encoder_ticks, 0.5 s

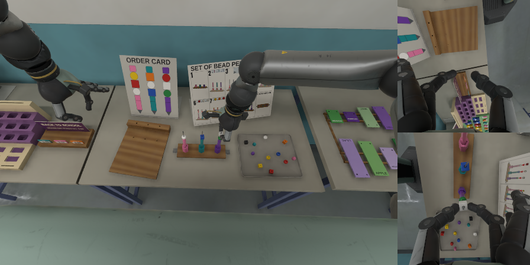R joints 89 29 -104 107 -69 -6 159, 481 -76 178, 3 13 -99, 99 13 5, 13, tips 0 -17 144, 23 90 138, 0 14 146, -23 90 138. L joints 131 65 -127 117 -83 15 120, 446 377 334, 0 -1 -100, -95 30 0, 27, tips 0 23 144, 23 -100 131, 0 -22 146, -23 -102 129. Torso joints 853. Base. Head 2 59. Camera 124 4 765, 52 2 -86, 4 -100 0
3057,2383,870,3266,1264,1984,3856,13,0,-17,144,23,90,138,0,14,146,-23,90,138,3543,2793,600,3378,1099,2217,3408,27,0,23,144,23,-100,131,0,-22,146,-23,-102,129,853,0,0,2048,2071,2715

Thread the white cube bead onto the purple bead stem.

3041,2380,863,3255,1278,1966,3845,0,0,-15,143,23,90,138,0,11,145,-23,90,138,3543,2793,600,3378,1099,2217,3408,27,0,23,144,23,-103,129,0,-22,146,-23,-102,129,854,0,0,2048,2070,2715
